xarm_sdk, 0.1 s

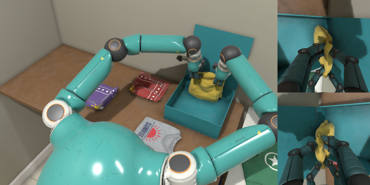R 647 -206 161, 44 11 -89, -90 0 -44, 3, tips 0 -20 144, 12 0 145, -12 0 146. L 646 -107 158, 43 -11 -90, 90 -1 43, 3, tips 0 20 145, 12 0 145, -12 1 146. Base. Camera -302 -306 897, 65 35 -68, 48 -88 0
right.set_servo_cartesian([646.8, -205.7, 161.3, -153.7, 5.6, -87.2])
right.set_gripper_position(21)
right.move_thumb(0.0, -20.4, 144.2)
right.move_index(11.5, -0.5, 144.7)
right.move_middle(-11.5, 0.1, 146.1)
left.set_servo_cartesian([645.8, -107.2, 158.4, 154.4, 5.5, 87.1])
left.set_gripper_position(19)
left.move_thumb(0.0, 20.0, 145.1)
left.move_index(11.5, -0.4, 144.8)
left.move_middle(-11.5, 0.5, 146.2)
base.move(0.0, 0.0, 0.0)

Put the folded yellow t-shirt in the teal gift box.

right.set_servo_cartesian([637.1, -205.9, 149.7, -154.6, 5.9, -87.3])
right.set_gripper_position(0)
right.move_thumb(0.0, -1.7, 136.5)
right.move_index(11.5, -12.9, 137.8)
right.move_middle(-11.5, -14.5, 137.6)
left.set_servo_cartesian([636.2, -106.7, 146.9, 155.0, 5.3, 87.1])
left.set_gripper_position(3)
left.move_thumb(0.0, -1.4, 135.8)
left.move_index(11.5, 13.0, 137.8)
left.move_middle(-11.5, 15.9, 137.9)
